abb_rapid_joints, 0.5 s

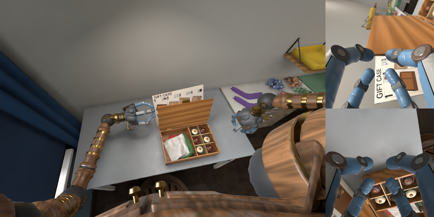R joints 90 102 -136 119 77 -44 -86, 377 -587 227, 0 0 -100, -42 91 0, 39, tips 0 -29 178, 29 0 179, 0 29 179, -29 0 179. L joints 75 20 -94 93 107 -66 -28, 574 -36 289, 7 -100 -3, -86 -5 -50, 36, tips 0 28 179, 28 0 179, 0 -28 179, -27 0 179. Torso joints 573. Base. Camera 105 -17 1005, 55 -11 -83, -19 -98 0
T_ROB_R: MoveAbsJ [90.2,102.0,-135.9,118.6,77.2,-44.1,-85.9], vmax, fine, tool0;
T_ROB_R: g_MoveTo 38.9;
T_ROB_R: Set_thumb [0.0,-29.3,178.5];
T_ROB_R: Set_index [28.8,0.1,178.9];
T_ROB_R: Set_middle [0.1,29.2,178.9];
T_ROB_R: Set_ring [-29.1,0.3,179.2];
T_ROB_L: MoveAbsJ [75.5,19.7,-94.5,93.0,107.4,-66.3,-28.3], vmax, fine, tool0;
T_ROB_L: g_MoveTo 35.8;
T_ROB_L: Set_thumb [0.0,27.9,178.8];
T_ROB_L: Set_index [27.6,0.2,178.9];
T_ROB_L: Set_middle [-0.1,-27.5,179.2];
T_ROB_L: Set_ring [-27.5,0.2,179.1];
Set_torso [572.8];
Set_base [0.0,0.0,0.0];

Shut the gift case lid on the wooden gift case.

T_ROB_R: g_MoveTo 38.7;
T_ROB_R: Set_thumb [0.0,-29.1,178.4];
T_ROB_R: Set_index [29.6,-0.5,179.1];
T_ROB_R: Set_middle [0.0,29.3,179.1];
T_ROB_R: Set_ring [-29.8,0.4,178.8];
T_ROB_L: MoveAbsJ [71.3,18.6,-93.6,93.1,106.0,-62.8,-27.6], vmax, fine, tool0;
T_ROB_L: Set_index [27.7,0.2,178.8];
T_ROB_L: Set_middle [-0.1,-27.6,179.1];
T_ROB_L: Set_ring [-27.6,0.2,179.1];
Set_base [0.0,0.1,0.0];
